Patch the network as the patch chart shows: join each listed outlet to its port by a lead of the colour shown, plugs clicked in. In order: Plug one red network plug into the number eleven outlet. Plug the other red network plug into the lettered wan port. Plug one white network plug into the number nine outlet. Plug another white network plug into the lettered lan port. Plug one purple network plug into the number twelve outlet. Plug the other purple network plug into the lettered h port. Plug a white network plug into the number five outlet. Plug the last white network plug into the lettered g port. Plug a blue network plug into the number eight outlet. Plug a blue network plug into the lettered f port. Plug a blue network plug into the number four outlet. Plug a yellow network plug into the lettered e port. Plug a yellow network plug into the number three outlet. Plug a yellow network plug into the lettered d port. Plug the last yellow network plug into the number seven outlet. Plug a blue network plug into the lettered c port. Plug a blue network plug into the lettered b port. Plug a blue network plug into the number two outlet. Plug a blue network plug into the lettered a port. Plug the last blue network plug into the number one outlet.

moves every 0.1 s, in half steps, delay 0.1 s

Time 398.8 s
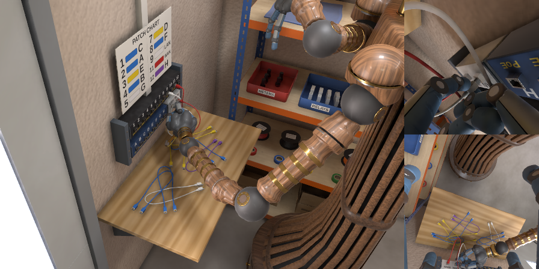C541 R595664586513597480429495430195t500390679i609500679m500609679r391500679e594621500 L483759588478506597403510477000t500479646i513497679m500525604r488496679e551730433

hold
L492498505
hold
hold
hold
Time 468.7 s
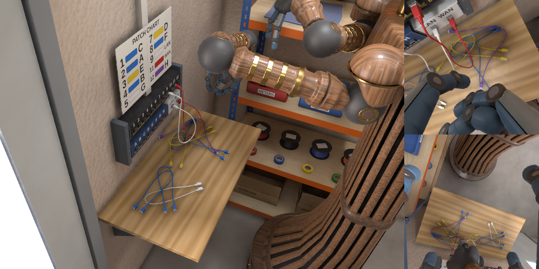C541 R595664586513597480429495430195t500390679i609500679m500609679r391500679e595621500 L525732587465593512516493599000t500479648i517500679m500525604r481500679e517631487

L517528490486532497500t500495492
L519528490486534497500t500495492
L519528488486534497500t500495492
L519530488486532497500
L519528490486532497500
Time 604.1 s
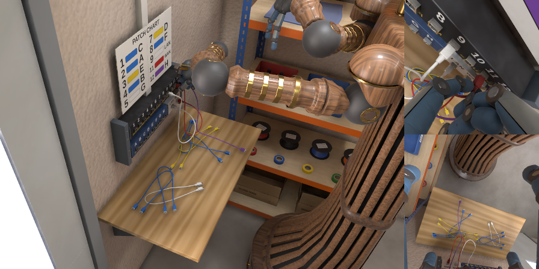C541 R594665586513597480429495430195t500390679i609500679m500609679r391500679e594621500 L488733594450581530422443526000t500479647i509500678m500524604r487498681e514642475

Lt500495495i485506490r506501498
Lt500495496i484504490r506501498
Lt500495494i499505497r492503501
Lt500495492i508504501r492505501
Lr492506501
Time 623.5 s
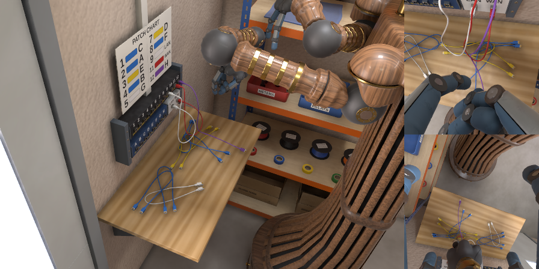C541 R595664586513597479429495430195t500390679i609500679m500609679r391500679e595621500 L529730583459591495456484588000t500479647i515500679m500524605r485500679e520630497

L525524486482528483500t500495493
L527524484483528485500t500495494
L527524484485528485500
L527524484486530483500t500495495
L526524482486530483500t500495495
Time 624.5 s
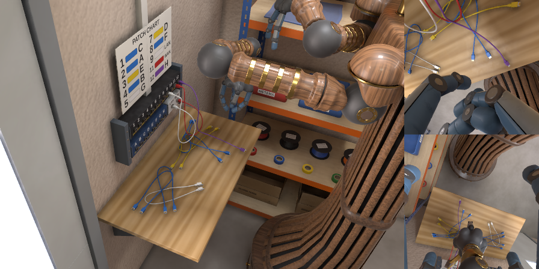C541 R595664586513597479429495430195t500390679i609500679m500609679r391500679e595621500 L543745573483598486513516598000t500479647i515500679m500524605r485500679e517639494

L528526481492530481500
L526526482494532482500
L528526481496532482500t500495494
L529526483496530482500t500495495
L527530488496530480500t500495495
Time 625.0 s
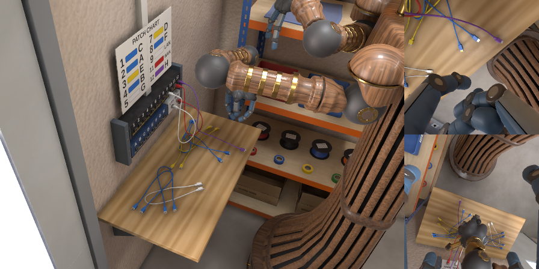C541 R595664586513597479429495430195t500390679i609500679m500609679r391500679e595621500 L550752568495599484542517589000t500479646i515500679m500524604r485500679e516646490

L528532494498532480500t500495496
L530532499500532482500t500495495
L529532505500530482500t500495492
L529534509502530482500t500495492
L531536509504532482500t500495492
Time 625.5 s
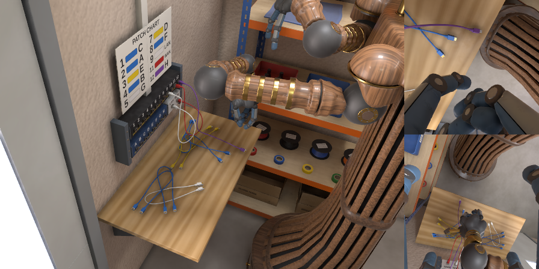C541 R595664586513597480429495430195t500390679i609500679m500609679r391500679e595621500 L559762567509598482571506570000t500479647i515500679m500524605r485500679e516656489

L531536509504532482500
L529534509506532481500
L529536509509530483500t500495494
L531538507509530483500t500495495
L531538509509532483500t500495495
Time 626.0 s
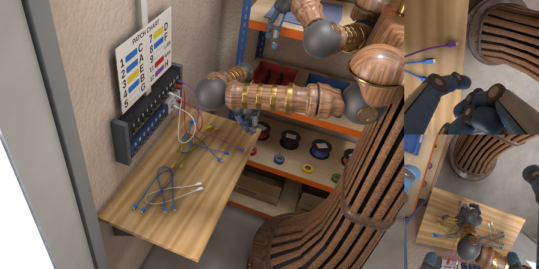C541 R595664586513597480429495430195t500390679i609500679m500609679r391500679e595621500 L567772569520596483589489545000t500479647i515500679m500525604r485500679e517667491

L531536509511530485500t500495496
L533536509513530485500t500495495
L531538509513530485500t500495492
L531540509515530485500t500495492
L533538509515530487500t500495492
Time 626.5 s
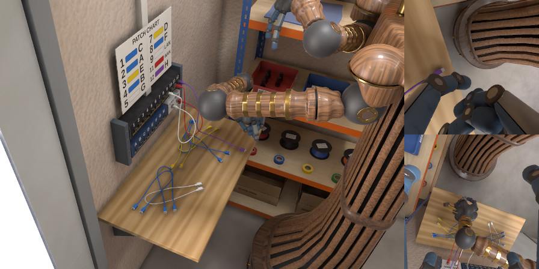C541 R595664586513597479429495430195t500390679i609500679m500609679r391500679e595621500 L576783572531594486595471514000t500479647i515500679m500524605r485500679e519679491

L531538509515530487500
L519538512515526489500t500495494
L504534518513522491500
L478528524511516493500t500495495
L456524528508512495500t500495495
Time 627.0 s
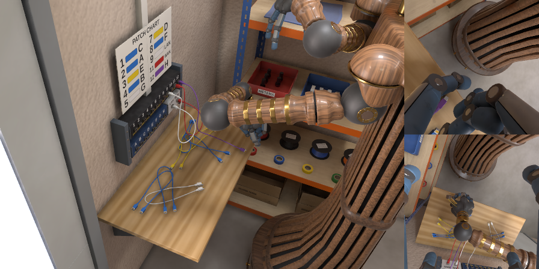C541 R595664586513597480429495430195t500390679i609500679m500609679r391500679e595621500 L580793576538592489591461486000t500479647i515500679m500524604r485500679e522689492

L442520529504506498500t500495496
L442514527t500495495
L454508522t500495492
L469504515t500495492
L485502507t500495492
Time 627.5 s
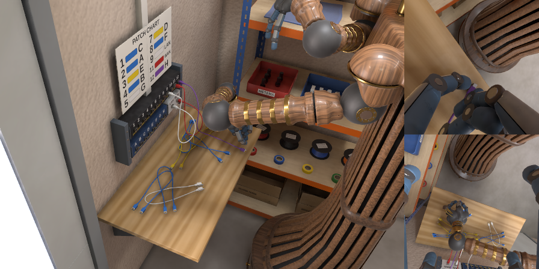C541 R594665586513597480429495430195t500390679i609500679m500609679r391500679e595622500 L565798583540591490589459481000t500479647i515500679m500524605r485500679e524692495

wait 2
Lt500495494
Lt500495495
Lt500495495
Lt500495496
L502500500t500495495
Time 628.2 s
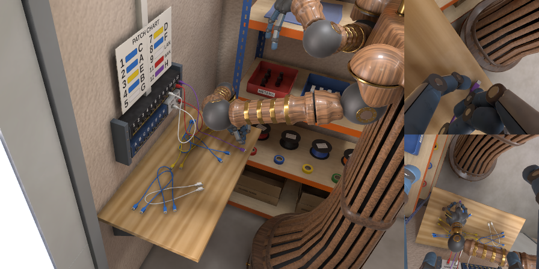C541 R595664586513597479429495430195t500390679i609500679m500609679r391500679e595621500 L564798583539591490590459481000t500479648i515500679m500524604r485500679e524692495

Lt500495492
Lt500495492
Lt500495492
hold
Li505500500r495500500
L502498500t500495494
Lt500495495
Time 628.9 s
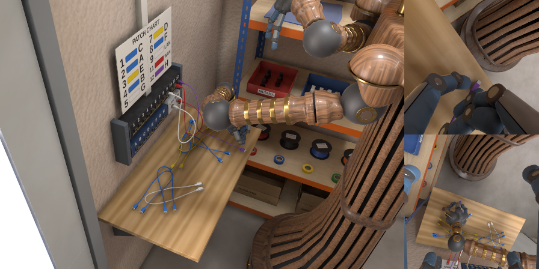C541 R595664586513597479429495430195t500390679i609500679m500609679r391500679e595621500 L564798583539591490590459481000t500479646i515500679m500524604r485500678e524692495

Lt500495496
Lt500495496
hold
Lt500495491
Lt500495492
Lt500495492
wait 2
L501504494500502502500t500495494
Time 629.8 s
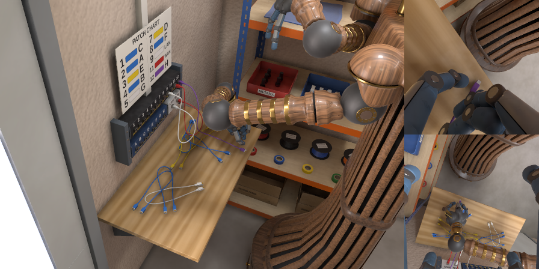C541 R595664586513597479429495430195t500390679i609500679m500609679r391500679e595621500 L564798583539591490590459481000t500479646i520500679m500524604r480500679e524692495

L501510488500504504500t500495495
L501518484500504504500t500495495
L500522482500506504500t500495496
L501524484500506504500
L501524486502504504500t500495492
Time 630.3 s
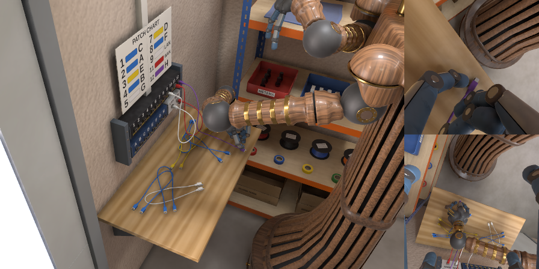C541 R595664586513597479429495430195t500390679i609500679m500609679r391500679e595621500 L563802580537592489590462478000t500479648i520500679m500524605r480500679e524693494

L501518492t500495492
L502512498500500502500t500495492
Lt500495493
L502500500t500495494
hold
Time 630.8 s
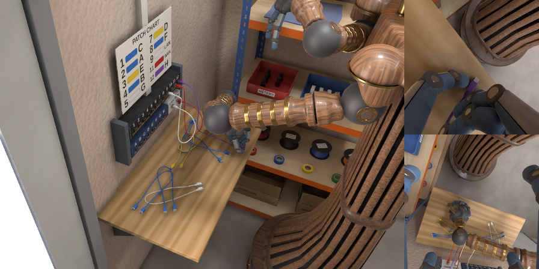C541 R595664586513597479429495430195t500390679i609500679m500609679r391500679e595621500 L563807578535593489590464476000t500479646i520500679m500524604r480500679e524695493

Lt500495495
Lt500495495
L502500500t500495496
L502502500
L502504500t500495492
L502504500498500498500t500495492
Lt500495492
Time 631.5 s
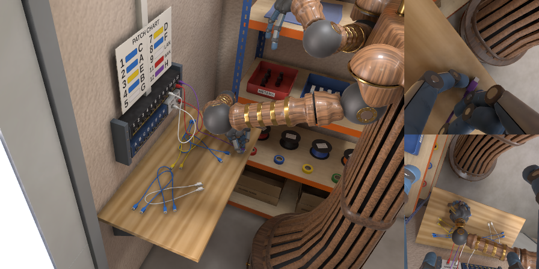C541 R595664586513597479429495430195t500390679i609500679m500609679r391500679e595621500 L563807577534593489590464476000t500479649i520500679m500524605r480500679e524695493

L502500500t500495493
Lt500495494
hold
Lt500495495
Lt500495495
Lt500495495i492500499r508500499
hold
Lt500495492i492500499r508500499
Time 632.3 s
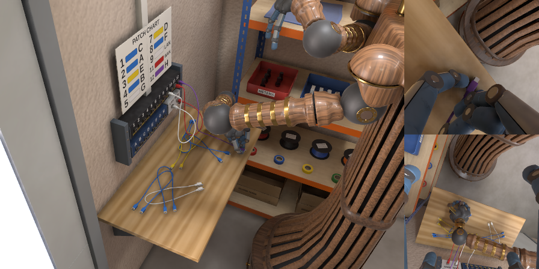C541 R595664586513597479429495430195t500390679i609500679m500609679r391500679e595621500 L563808577535593488590463477000t500479648i519500679m500524605r481500679e525695494

Li492500499r508499499
Lt500495492
Li492499499r508499499
L504502500i491498497r510499497
Lt500495494i488498494r513500494
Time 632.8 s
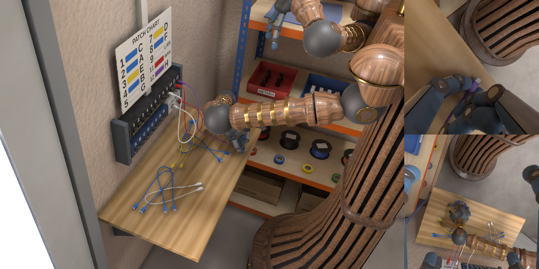C541 R595664586513597479429495430195t500390679i609500679m500609679r391500679e595621500 L563807577535593488590463477000t500479646i513500680m500524605r486500681e525695494

Lt500495495i484498491r517500491
Lt500495496r516500491
hold
hold
hold
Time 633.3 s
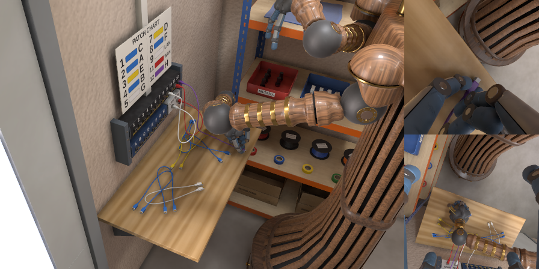C541 R595664586513597479429495430195t500390679i609500679m500609679r391500679e595622500 L563807577535593488590463477000t500479648i513500681m500524605r487500681e525695494

L504498500
L504494500
L502486500
L502480500
L498480500
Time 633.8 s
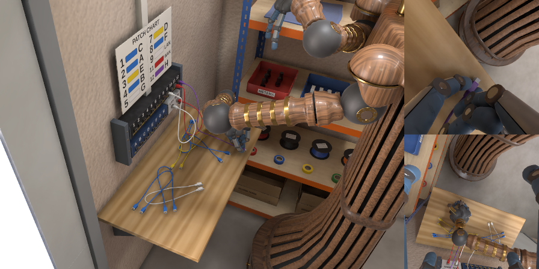C541 R595664586513597479429495430195t500390679i609500679m500609679r391500679e595621500 L563806577535593488590463477000t500479648i513499681m500524605r487499681e524694493

L494484499
L486488497
L479494494
L475498492
L473500492
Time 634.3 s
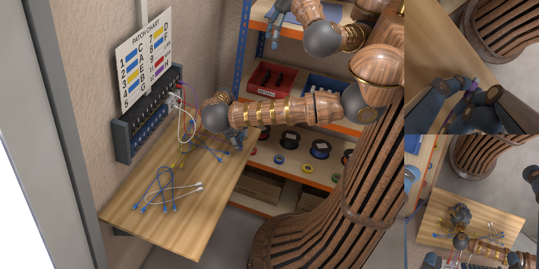C541 R595664586513597479429495430195t500390679i609500679m500609679r391500679e595621500 L559802576535593488590463477000t500479648i513499681m500524605r487499681e523692491

L471500493
L473498492
L473498492
L473500492e501506488
L473500492
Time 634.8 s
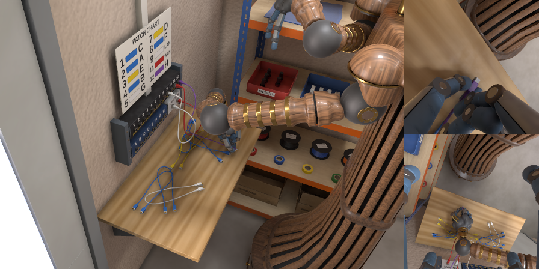C541 R595664586513597479429495430195t500390679i609500679m500609679r391500679e595621500 L551802574535593488590463477000t500479648i513499681m500524605r487499681e522691489

L475500492
L479498494
L486498495
hold
L500498500
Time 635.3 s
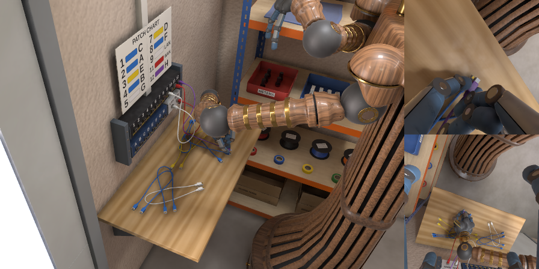C541 R595664586513597479429495430195t500390679i609500679m500609679r391500679e595621500 L544802572535593488590463477000t500479648i513499681m500524605r487499681e522691487

hold
hold
L506500499
L508502499
L506504499
L504504500
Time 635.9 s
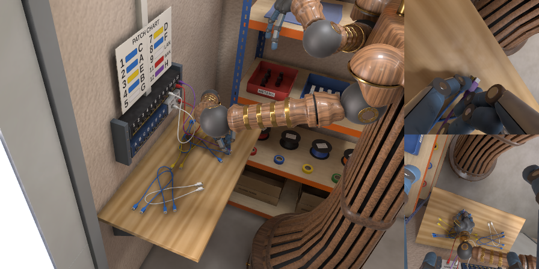C541 R595664586513597479429495430195t500390679i609500679m500609679r391500679e595621500 L545803572535593488590463477000t500479648i513499681m500524605r487499681e522691486

L504504500
L504504500
hold
hold
hold
L502498502t500495492i499500500r492502501
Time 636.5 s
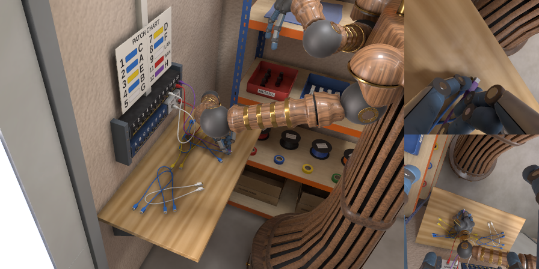C541 R595664586513597479429495430195t500390679i609500679m500609679r391500679e595621500 L545804572535593488590463477000t500479648i513499681m500524605r487499681e522692487

Li499500500r492503501
Lt500495493i501500500r492504501
Lr492503500
Lt500495495r498500499
Lt500495495i504500500r504498497
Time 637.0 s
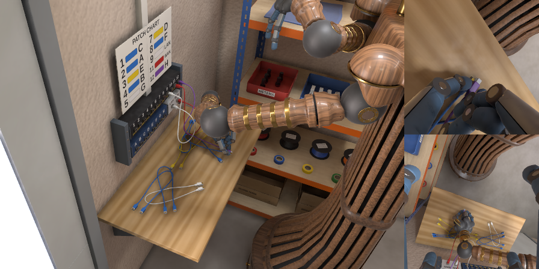C541 R595664586513597479429495430195t500390679i609500679m500609679r391500679e595621500 L545804572535593488590463477000t500479647i513499681m500524604r477503682e522692487

Lt500495496i506500500
Lt500495495r505498498
Lt500495492i502501499
Lt500495492
Lt500495492
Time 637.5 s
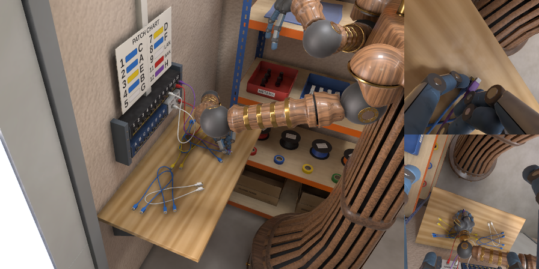C541 R595664586513597479429495430195t500390679i609500679m500609679r391500679e595621500 L545804572535593488590463477000t500479647i518500680m500524605r482500679e522692487

Lt500495493i500500499
hold
L500500500500500496500t500495494
L500502500499502490500t500495495
L498504500496504482500t500495495
L498504502494506478500t500495496
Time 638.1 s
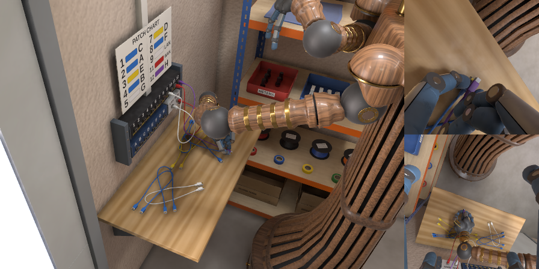C541 R595664586513597480429495430195t500390679i609500679m500609679r391500679e595621500 L545804571540591487587458476000t500479648i517500679m500525604r483500679e523694487

L498506502494506476500t500495495
L498508502494506478500t500495492
L500506502494504482500t500495492
L502502500497502488500t500495492
L502500500499502494500
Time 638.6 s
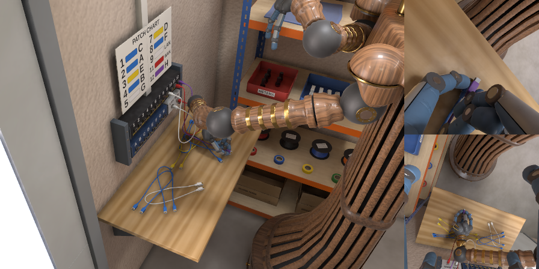C541 R595664586513597480429495430195t500390679i609500679m500609679r391500679e595621500 L545806572557580481576440475000t500479646i517500679m500524605r483500679e528700495

hold
Lt500495494
Lt500495495
Lt500495496
Lt500495496
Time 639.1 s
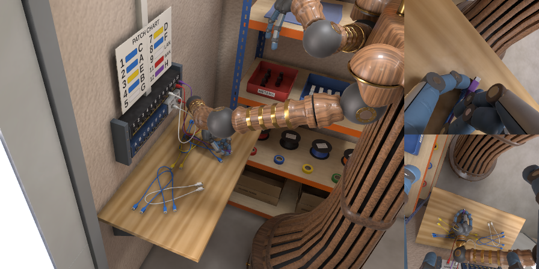C541 R595664586513597479429495430195t500390679i609500679m500609679r391500679e595621500 L545806571558579480575439474000t500479647i517500679m500525604r483500679e528701496

hold
Lt500495492i492500499r508500499
hold
Lt500495492i492500499r508500498
Li492499498r510500497
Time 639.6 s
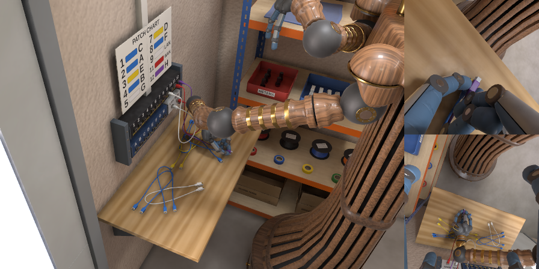C541 R595664586513597479429495430195t500390679i609500679m500609679r391500679e595621500 L545806571558579480575439474000t500479647i514500679m500524605r485500680e528701496

Li491499498r511501496
Li489498496r513501494
Lt500495495i486497493r517502491
Li485497491
Lt500495496i485496492
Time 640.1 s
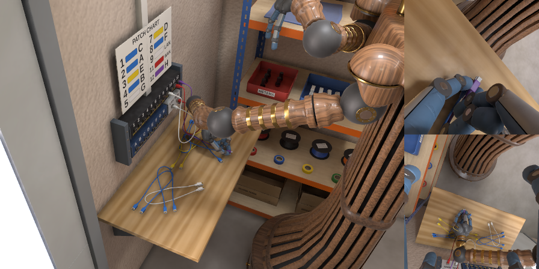C541 R595664586513597479429495430195t500390679i609500679m500609679r391500679e595621500 L545806571558579480575439474000t500479648i512500681m500525604r486500681e528701496

hold
hold
L502496500
L502490500
L504480500
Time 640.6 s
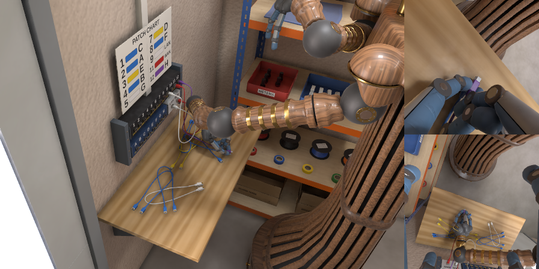C541 R595664586513597479429495430195t500390679i609500679m500609679r391500679e595621500 L545805571558579480575439474000t500479649i512499681m500524605r486500681e528701496

L504470500
L504466500
L504466500
L504474500
L504482502
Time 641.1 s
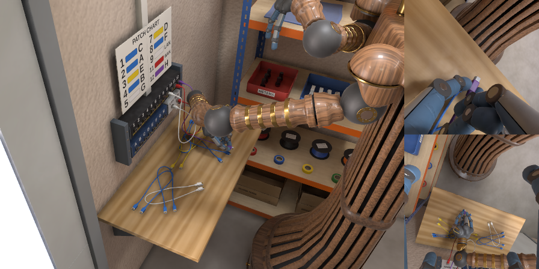C541 R595664586513597479429495430195t500390679i609500679m500609679r391500679e595621500 L545798571558579480575439474000t500479649i512499681m500524604r486500681e526697493

L502490502
hold
L502498500
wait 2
L510492497
L519486492
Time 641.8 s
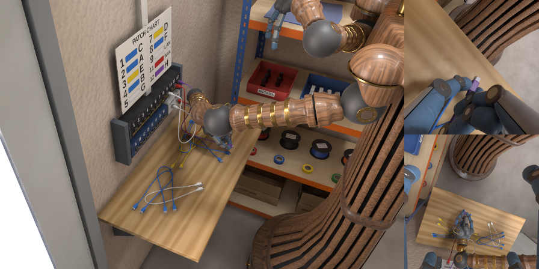C541 R595664586513597479429495430195t500390679i609500679m500609679r391500679e595621500 L545796571558579480575439474000t500479649i512499681m500524605r486500681e525696493

L529480487
L539474485498498500500
L540468480496494498500
L538464477496490498500
L528466475494484499500
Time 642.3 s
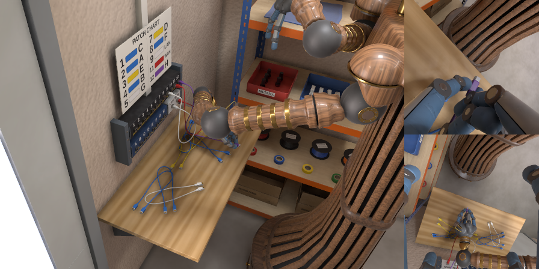C541 R595664586513597479429495430195t500390679i609500679m500609679r391500679e595621500 L553790567558579480575439476000t500479649i512499681m500524605r486500681e522694486

L518470476490476499500
L506472475486470499500
L500474476486468499500
L498476476486466497500
L496476474486466497500
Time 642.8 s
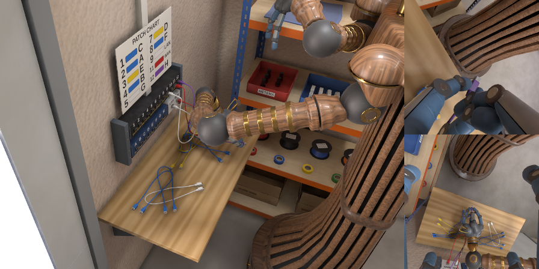C541 R595664586513597479429495430195t500390679i609500679m500609679r391500679e595621500 L557782561561578486578438498000t500479649i512499681m500524605r486500681e519690473

L494476474486466497500
L494476476486466495500
L492478479486466495500
L488480479488468495500
L482480479487468493500
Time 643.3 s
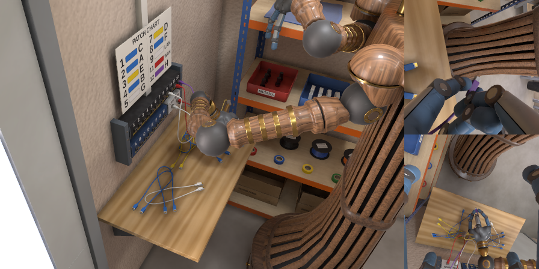C541 R595664586513597479429495430195t500390679i609500679m500609679r391500679e595621500 L554776554567575498570438535000t500479649i512499681m500524605r486500681e519687458

L478482482487466493500
L476484484487466493500
L476486484487466491500
L475486484489466491500
L475484484491466491500
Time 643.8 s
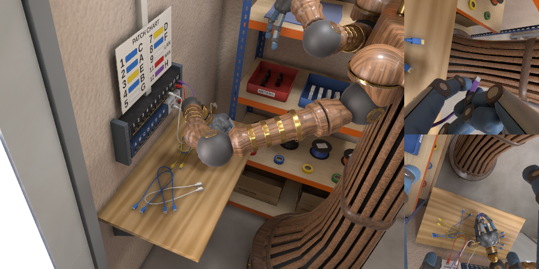C541 R595664586513597479429495430195t500390679i609500679m500609679r391500679e594621500 L548771549570570512550440562000t500479649i512499681m500524605r486500681e520685446

L475484484491466489500
L475484484491466489500
L476484484491466489500
L476486484491466489500
L476486484493466487500
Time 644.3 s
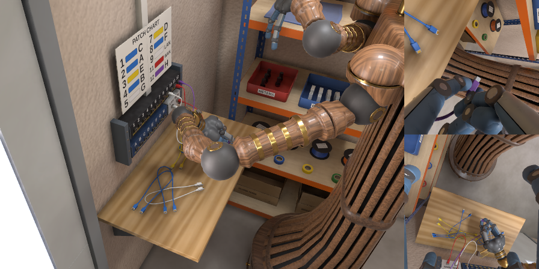C541 R595664586513597479429495430195t500390679i609500679m500609679r391500679e594621500 L540767545570565529520443579000t500479649i512499681m500524605r486500681e523684432

L476484482495468486500
L476484482495468486500e518500456
L476486484495466486500e520500456
L476488484497466486500e526506454
L476488482499466486500
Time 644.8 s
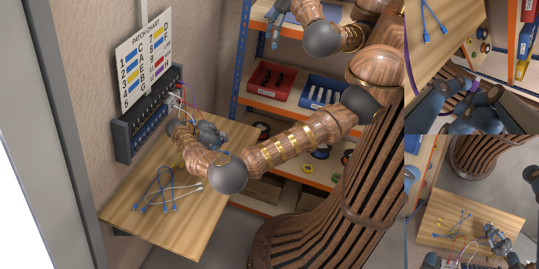C541 R595664586513597479429495430195t500390679i609500679m500609679r391500679e594621500 L533763541566558548486447584000t500479649i512499681m500524605r486500681e529684419

L476490482499466486500
L474492482499466486500
L474490482501466486500
L476490482501466486500
L476492482503466486500
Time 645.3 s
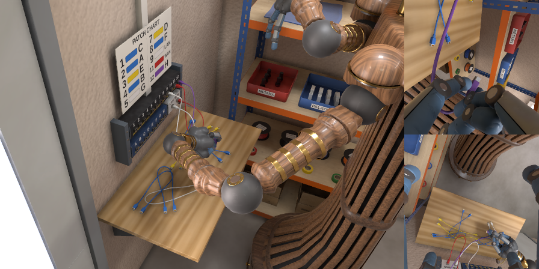C541 R595664586513597479429495430195t500390679i609500679m500609679r391500679e594621500 L524760536554551567453453574000t500479649i512499681m500524605r486500681e537687406

L476492482503466486500
L476490482505466486500
L476492482505466486500
L478492482507466487500
L478492484507466487500
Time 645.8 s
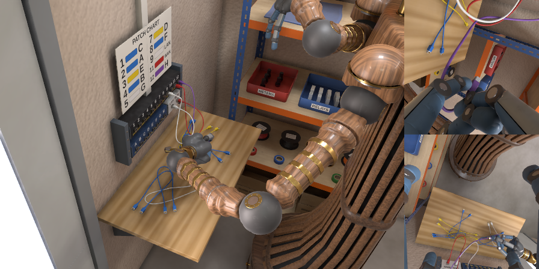C541 R595664586513597479429495430195t500390679i609500679m500609679r391500679e594621500 L516758531536542583425460552000t500479649i512499681m500524605r486500681e549691394

L479492486507466487500
L477492486509466489500
L477494492509466489500
L478498498509466489500
L478500506511466491500
